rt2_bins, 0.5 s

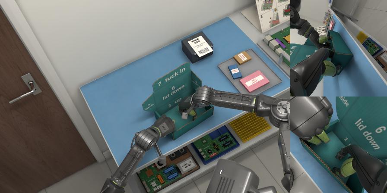R 555 -1 872, -16 -12 -98, 80 56 -20, 31, tips 14 24 124, 24 69 125, 7 71 125, -10 40 66, -22 39 59. L 521 123 886, 50 8 -86, -30 95 -9, 5, tips 15 -46 122, 23 -66 125, 6 -65 125, -10 -43 56, -22 -42 51. Base. Camera -195 181 2231, 56 -1 -83, -20 -97 -13

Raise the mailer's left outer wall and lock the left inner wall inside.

0 128 128 128 128 128 128 147 128 128 128 128 128 128 128 127 128 128 128 128 128 128 128 128 128 128 128 128 128 167 128 147 131 128 120 129 128 121 129 128 130 132 128 129 132 128 128 128
